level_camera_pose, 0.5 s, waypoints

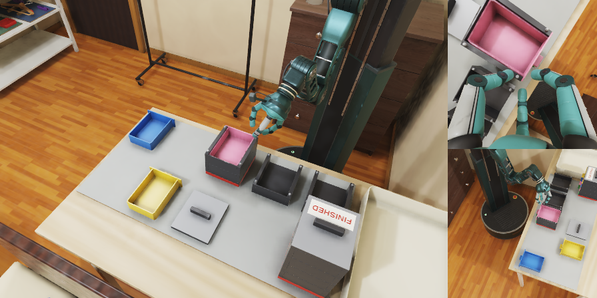R 127 742 733, -41 91 0, 37 17 91, 37, tips 0 -27 152, 23 13 153, -23 14 153. Base. Camera 900, 1 76 66, 100 -1 0
R532685433459591500537517591037t500500500i500500500m500500500 B500500500

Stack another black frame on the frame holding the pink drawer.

R558694406464579451491550586037m499500500
